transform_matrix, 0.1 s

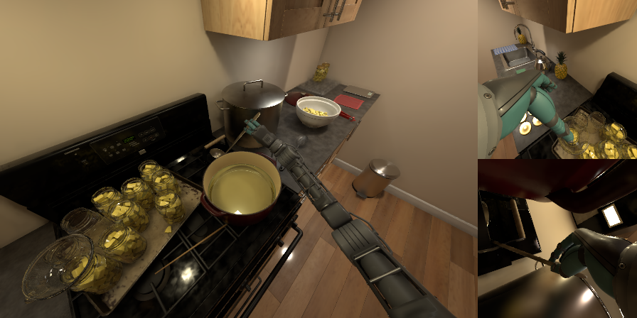R 788 -280 188, 98 18 -6, -6 63 78, 5, tips 17 39 124, 27 50 124, 3 69 126, -13 55 123. L 386 323 396, 52 -1 -86, 10 -99 7, 96, tips 15 12 123, 21 -106 124, 4 -106 125, -13 -107 122. Base. Head -21 46. Camera 235 -28 608, 65 -24 -72, -35 -94 0
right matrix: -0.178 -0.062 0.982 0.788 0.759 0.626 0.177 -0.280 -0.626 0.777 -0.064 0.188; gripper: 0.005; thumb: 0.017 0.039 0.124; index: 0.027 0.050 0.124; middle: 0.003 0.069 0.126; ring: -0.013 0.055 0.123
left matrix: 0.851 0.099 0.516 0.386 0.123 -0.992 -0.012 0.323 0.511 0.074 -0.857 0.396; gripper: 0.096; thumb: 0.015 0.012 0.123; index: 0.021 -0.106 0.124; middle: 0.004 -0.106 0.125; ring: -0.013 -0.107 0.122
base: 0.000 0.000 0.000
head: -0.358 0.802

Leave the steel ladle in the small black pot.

right matrix: -0.176 -0.064 0.982 0.789 0.763 0.622 0.177 -0.282 -0.622 0.780 -0.061 0.186; gripper: 0.000; thumb: 0.019 0.068 0.110; index: 0.020 0.037 0.117; ring: -0.012 0.045 0.119
left matrix: 0.851 0.099 0.516 0.386 0.123 -0.992 -0.012 0.323 0.511 0.074 -0.856 0.396
